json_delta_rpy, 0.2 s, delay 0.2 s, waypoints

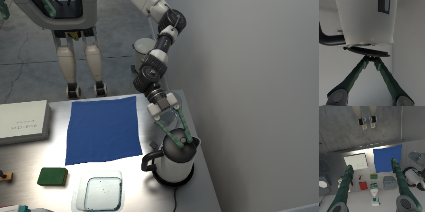R 434 9 1358, 0 0 -100, 0 100 0, 124. L 860 454 1160, 90 37 -23, -33 92 21, 16. Camera 1098 284 1746, -54 16 -82, 18 98 7

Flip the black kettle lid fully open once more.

{"right": {"position": {"x": -0.3, "y": -0.5, "z": 0.1}}, "left": {"position": {"x": 2.2, "y": -15.6, "z": 15.0}, "rotation": {"roll": 17.1, "pitch": 2.0, "yaw": 0.1}, "grip": 0.06}}
